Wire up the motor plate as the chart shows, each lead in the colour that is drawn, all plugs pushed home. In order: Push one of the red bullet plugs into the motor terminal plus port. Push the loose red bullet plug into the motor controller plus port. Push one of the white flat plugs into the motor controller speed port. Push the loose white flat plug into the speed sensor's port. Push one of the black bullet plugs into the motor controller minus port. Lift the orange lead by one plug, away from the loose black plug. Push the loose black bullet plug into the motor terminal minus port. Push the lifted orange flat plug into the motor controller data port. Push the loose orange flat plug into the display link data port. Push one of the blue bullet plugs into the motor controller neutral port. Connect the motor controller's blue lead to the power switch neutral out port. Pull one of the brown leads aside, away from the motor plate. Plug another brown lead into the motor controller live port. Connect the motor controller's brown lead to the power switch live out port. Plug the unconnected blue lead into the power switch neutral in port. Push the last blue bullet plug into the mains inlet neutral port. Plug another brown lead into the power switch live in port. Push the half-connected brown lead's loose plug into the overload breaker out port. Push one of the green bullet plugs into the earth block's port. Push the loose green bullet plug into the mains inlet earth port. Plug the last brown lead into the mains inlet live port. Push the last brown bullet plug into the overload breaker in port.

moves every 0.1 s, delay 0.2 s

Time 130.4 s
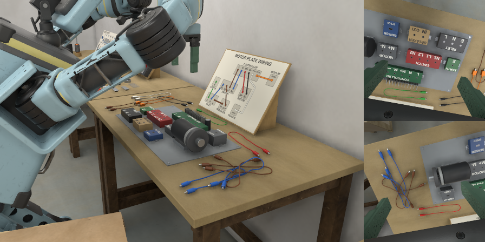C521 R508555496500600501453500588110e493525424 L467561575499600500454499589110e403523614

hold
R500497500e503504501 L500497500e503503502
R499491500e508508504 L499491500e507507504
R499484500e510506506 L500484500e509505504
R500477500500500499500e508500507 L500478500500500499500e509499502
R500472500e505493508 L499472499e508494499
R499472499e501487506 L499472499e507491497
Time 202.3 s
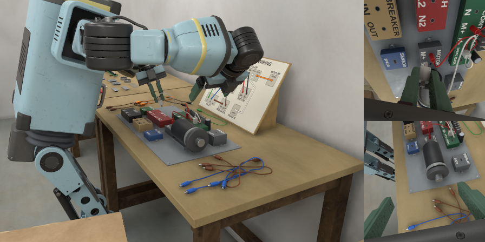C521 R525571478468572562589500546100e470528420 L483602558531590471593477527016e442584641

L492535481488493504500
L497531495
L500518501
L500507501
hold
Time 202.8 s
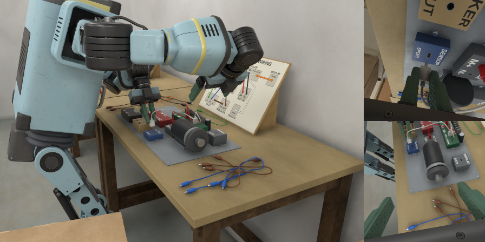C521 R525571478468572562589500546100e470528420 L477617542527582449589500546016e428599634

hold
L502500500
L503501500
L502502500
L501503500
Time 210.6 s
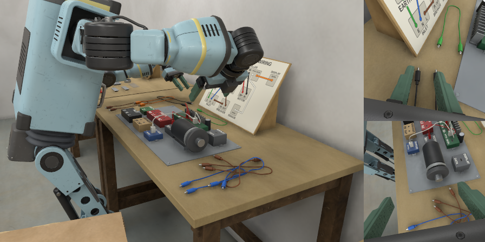C521 R525571479468572562589500546100e470528420 L511615653557561445428504430033e409598655

hold
hold
hold
L501501499
L502502497
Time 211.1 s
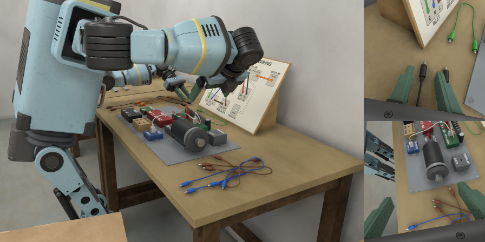C521 R525571479468572562589500546100e470528420 L513624653560558446433500426033e409600652

L503503496500500500487
L504504497
L504504497
L503503497
L502504497
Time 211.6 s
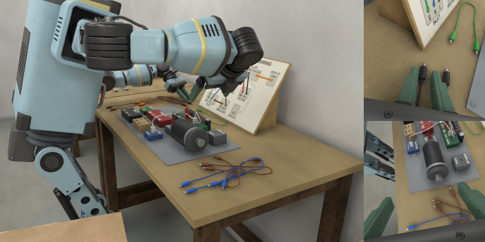C521 R525571478468572562589500546100e470528420 L515626651560558446433500426020e410600651

L503504497500500499500
L503504498
L503504498
L502504498
L501505499
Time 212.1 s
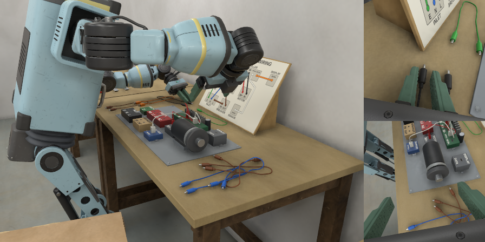C521 R525571479468572562589500546100e470528420 L516628650561558446433501426020e411601649

L500506500
L500506500
L500500500
hold
hold
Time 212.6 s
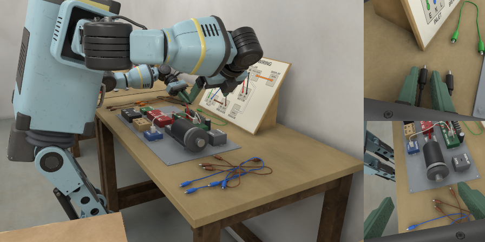C521 R525571478468572562589500546100e470528420 L517629649561557445433501426020e412601649

hold
hold
hold
L500500500500500500480
hold
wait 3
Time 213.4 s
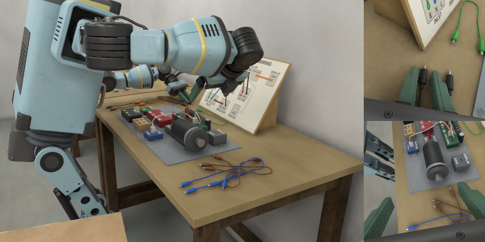C521 R525571479468572562589500546100e470528420 L517629649561558446433501426020e412601649

hold
hold
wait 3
L500491500501501499500
L500482500502502498500
L499475501503503496500
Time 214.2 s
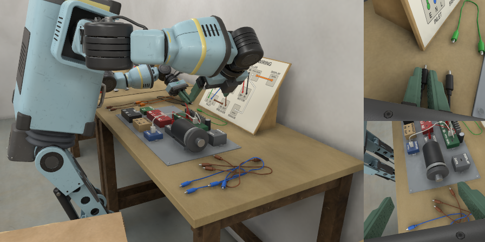C521 R525571479468572562589500546100e470528420 L517629649561558446433501426011e412601649

L497472501505504495500
L493471503507505494500
L489470504508505493500
L487463503510506492500
L487454502514506490500
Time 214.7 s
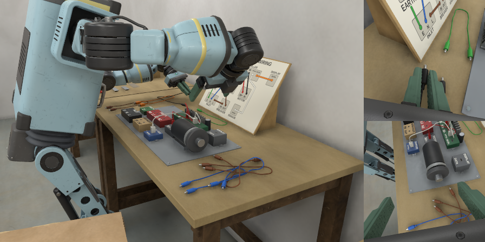C521 R525571478468572562589500546100e470528420 L515616650562557447429512431011e410600652

L486446502518507489500
L484443502520508488500
L483442504523507488500
L481444505524506489500
L482446504524505490500
